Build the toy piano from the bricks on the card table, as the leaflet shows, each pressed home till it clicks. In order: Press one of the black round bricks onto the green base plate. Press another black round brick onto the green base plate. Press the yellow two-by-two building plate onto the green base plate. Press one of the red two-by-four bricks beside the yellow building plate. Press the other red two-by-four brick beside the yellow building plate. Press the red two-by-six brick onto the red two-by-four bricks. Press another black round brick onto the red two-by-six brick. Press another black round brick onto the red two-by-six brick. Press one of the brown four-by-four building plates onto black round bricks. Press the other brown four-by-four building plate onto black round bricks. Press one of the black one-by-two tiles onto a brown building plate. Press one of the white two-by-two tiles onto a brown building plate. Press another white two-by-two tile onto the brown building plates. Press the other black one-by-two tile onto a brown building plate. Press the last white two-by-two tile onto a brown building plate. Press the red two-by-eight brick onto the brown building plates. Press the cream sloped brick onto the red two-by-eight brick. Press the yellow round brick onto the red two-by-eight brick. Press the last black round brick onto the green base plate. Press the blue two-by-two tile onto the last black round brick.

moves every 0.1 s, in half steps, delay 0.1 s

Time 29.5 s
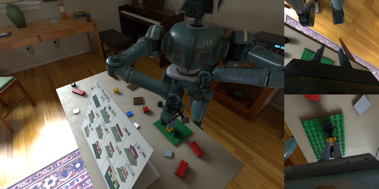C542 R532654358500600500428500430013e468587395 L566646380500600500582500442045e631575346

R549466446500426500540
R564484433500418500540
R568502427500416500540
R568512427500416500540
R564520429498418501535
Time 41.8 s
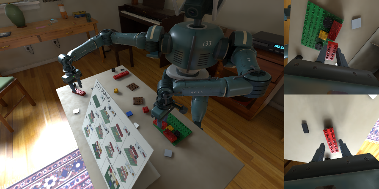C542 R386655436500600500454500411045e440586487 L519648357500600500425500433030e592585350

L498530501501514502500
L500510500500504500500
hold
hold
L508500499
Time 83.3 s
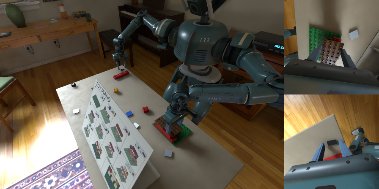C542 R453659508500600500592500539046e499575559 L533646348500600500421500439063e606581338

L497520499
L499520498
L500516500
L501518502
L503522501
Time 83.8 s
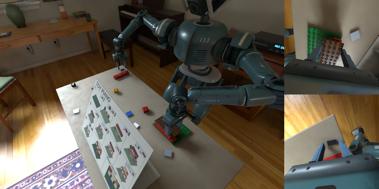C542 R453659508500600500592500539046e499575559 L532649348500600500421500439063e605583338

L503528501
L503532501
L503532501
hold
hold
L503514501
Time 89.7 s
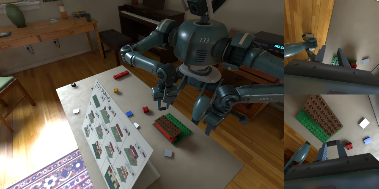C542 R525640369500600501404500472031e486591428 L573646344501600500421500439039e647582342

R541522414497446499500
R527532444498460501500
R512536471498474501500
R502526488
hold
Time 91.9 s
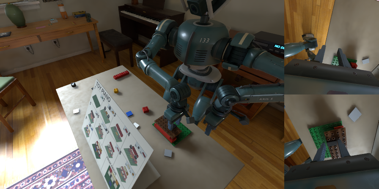C542 R534649353500600500421500439037e500594420 L573646344500600500421500439039e648583342

R499498503500502500500
R495484504500508500500
R489468509500518500500
R465462525500536500500
R441470545500552500509
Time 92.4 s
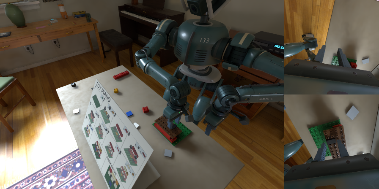C542 R532645355500600500415500447037e496592422 L573646344500600500421500439039e648582342

R415482562500566500500
R403492574500576500500
R398500578500580500500
R400504577500580500500
R398506578502580499500
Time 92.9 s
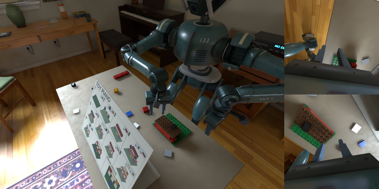C542 R509642372500600499400500507046e473592442 L573646344500600500421500439039e648582342

R400506577502578499500
R398506578502580499500
R400506577500580500500
R398506578500580500500
R400506577500580500500
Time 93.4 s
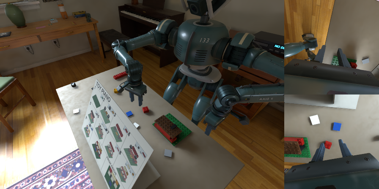C542 R483643392500600499430500571046e459594467 L573646344500600500421500439039e648582342

R398506578502580499500
R400506577502578499500
R400506577502578499500
R400506577500580500500
R401506576500578500500
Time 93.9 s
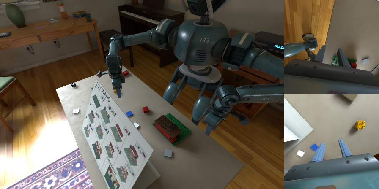C542 R456644412501600500495500600046e456595490 L573646344500600500421500439039e648582342

R400506579501578502500
R403504576501576502500
R411504568500570500500
R431504554500554500500
R449504540502540499500
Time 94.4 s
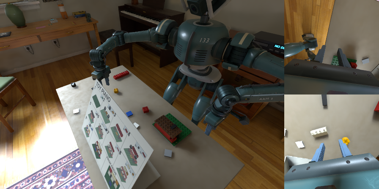C542 R432646431500600500558500582046e457594503 L573646344500600500421500439039e648582342

R473502519500522500500
hold
R500500500501500502500
R500500500
hold
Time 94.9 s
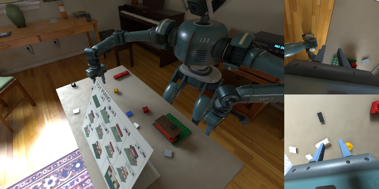C542 R427646435500600500569500573046e457594504 L573646344500600500421500439039e648582342

B501500502
B508497511
B522492528
B535488546
B543486555
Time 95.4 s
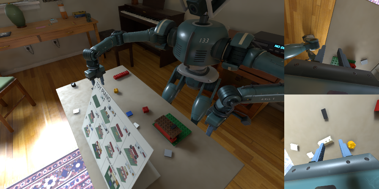C542 R423646424499600500564501576046e447594491 L575646341500600500424500435039e649582343

B542486554
B533489543
B518494525
hold
hold
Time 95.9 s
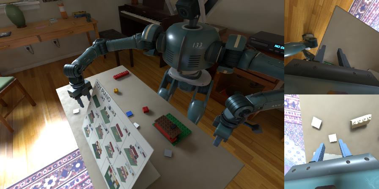C542 R416646391500600500552500585046e432594465 L578646331500600500435500424039e651582345

hold
hold
hold
R500502500
R503512501
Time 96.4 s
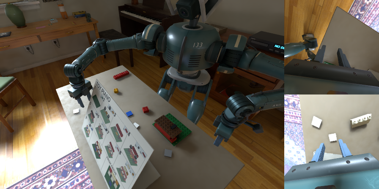C542 R416646393500600500553500585046e432594466 L578646332500600500435500424039e651582345

R504526500500502500500
R506542500
R506552500500504500500
R504552500
R503540501
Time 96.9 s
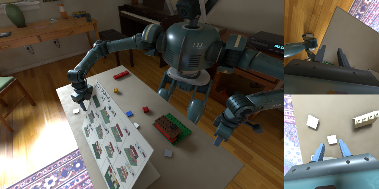C542 R418657393500600500555500584046e433597466 L578646332500600500435500424039e651582345

R501522502
hold
R500500500
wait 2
R502504499
R502508499499502498500
R500512500
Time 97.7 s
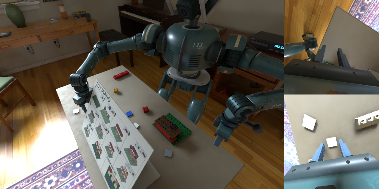C542 R418660393500600500555500584046e433598466 L578646332500600500435500424039e651582345

R500512500500500500472
R500510500
hold
hold
hold
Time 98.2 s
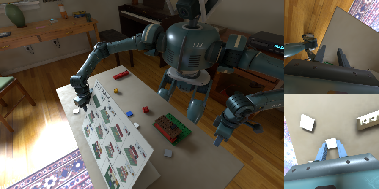C542 R418662393500600500555500584031e433599466 L578646332500600500435500424039e651582345

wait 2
R503482503500494500500
R510464504500484500500
R535450512500466500500
R563450522500452500500
R589458529500440500500
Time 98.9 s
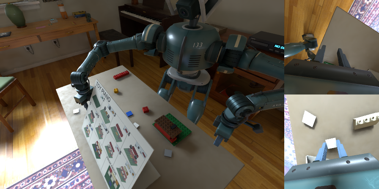C542 R423655394500600500540500592031e433596470 L578646332500600500435500424039e651582345

R607468530502434499500
R617478522502430499500
R620480508502430499500
R618484489502432499500e497500460
R618486472501430497500
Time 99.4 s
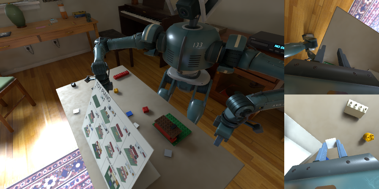C542 R451647399500600500481500598031e432595470 L578646332500600500435500424039e651583345

R613488459501430497500
R611488449500430500500
R607490440500432500500
R605490434500432500500
R602492431499430498500
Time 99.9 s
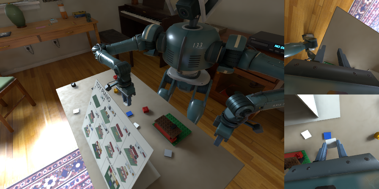C542 R480644387500600501427499568031e437597443 L578646332500600500435500424039e651583345

R600492432499430498500
R600492432500432500500e558490392
R603492430500432500500
R603490430497430499500
R600492434499430498500
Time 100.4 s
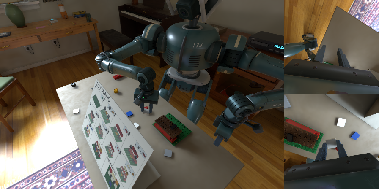C542 R507642369499600501401499511031e453596415 L578646332500600500435500424039e651583345

R602494431499430498500
R600498432500432500500
R591506437497438499500
R576514448497446499500
R550526465497462499500
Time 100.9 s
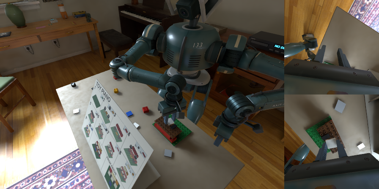C542 R532642352499600501412500453031e476593398 L578646332500600500435500424039e651583345

R527530481499476498500
R508522493499488498500
R501510497
hold
hold
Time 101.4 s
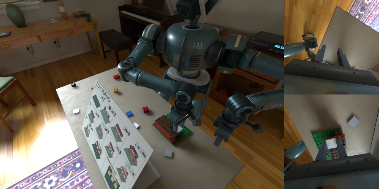C542 R538646349500600500421500439031e480595396 L578646332500600500435500424039e651583345

R498502501
R498504501
R498508501
R498512501
R500514500
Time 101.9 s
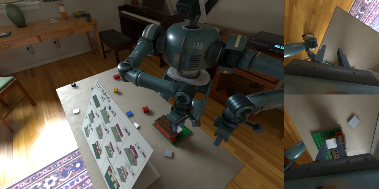C542 R537648349500600500421500439031e479596396 L578646332500600500435500424039e651583345

R500514500
R500518500
R500522500
R500518500
hold
hold
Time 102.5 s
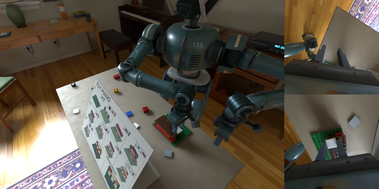C542 R537649349500600500420500439031e480596396 L578646332500600500435500424039e651583345

R500510500
R500502500500500500510
R500502500500500500506
hold
hold
R499498503502502499500 L498498501500498500507
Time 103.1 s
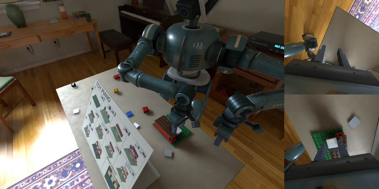C542 R537649349500600499420499439037e479596396 L578646332500600500435500424039e651583345

R496484506502504499500 L491484504500492500500
R487468510500506500500 L475470508500482500500
R462462528500514500500 L445464518500470500500
R435470548500520500509 L414470528500460500500
R412484566500526500500 L393480539500452500500e394478456
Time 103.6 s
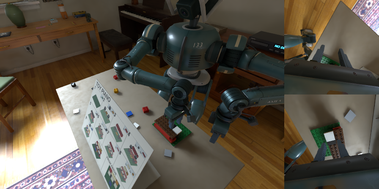C542 R530643354500600500415500447040e471594400 L567640335500600500451500413046e642580340

R401496575500528500500 L383490541500448500500e385480460
R394504579502530499500 L379496542500448500500e373484469
R394508579502530499500 L381500542500448500500e373490480
R392510580502530499500 L379500542499446503500e371492491
R393510582501530502500 L379500542499446503500e372498502
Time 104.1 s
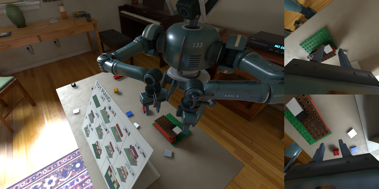C542 R503643374500600500404500471046e446595423 L536638346501600500496500400046e609576333

R396510579501530502500 L381498542501448502500e378496513
R396510579502530499500 L381500542501446502500
R394510579502530499500 L378500540498446501500
R397508581500528500500 L381506542498448501500
R397508581501528502500 L386522539501448502500
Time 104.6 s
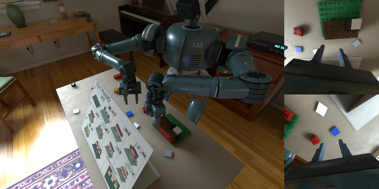C542 R476645395500600500400500497046e433595457 L505638357501600500543499409046e576576340

R394508579503530501500 L396542536501448502500e399526554
R396510579502530499500 L420564526499452503500e424530548
R396508579500530500500e516478621 L444580516499458503500
R397508581500530500500 L471578508498466501500
R396506579500530500500 L487560501498476501500
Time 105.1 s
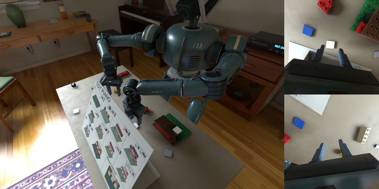C542 R449647416500600500403500524046e435590490 L486654364501600500575500434046e558585351

R397510581500528500500 L499536498
R395508577501528502500 L501512497501496502500
R396510579501530502500
R396514579500530500500
R406524572500528500500
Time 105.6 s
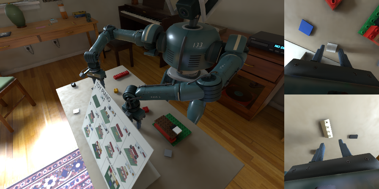C542 R421650436501600500413501549046e443584507 L485659363500600500578500438046e557587351

R416532564501526502500
R444540542501518502500
R470542523500512500500
R490528506500506500500
hold
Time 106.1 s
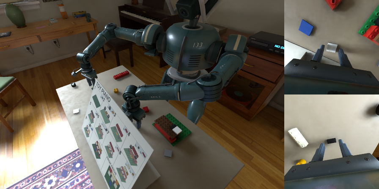C542 R408659446501600500421501562046e444584509 L485659363500600500578500438046e558587351

hold
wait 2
R500500500 L501504502
L501508502
L501512502
L500512500500500500472
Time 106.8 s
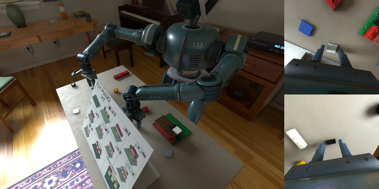C542 R408659446500600500421500562046e444584509 L486660364500600500578500438046e557588351

L500510500
L500506500
hold
hold
hold
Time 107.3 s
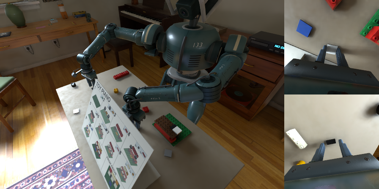C542 R408659446500600500421500562046e444584509 L486661364500600500578500438031e557589351

hold
L502480499500514500500
L504458499500530500500
L514432497500556500500
L531422496500576500500
L553426492500586500500
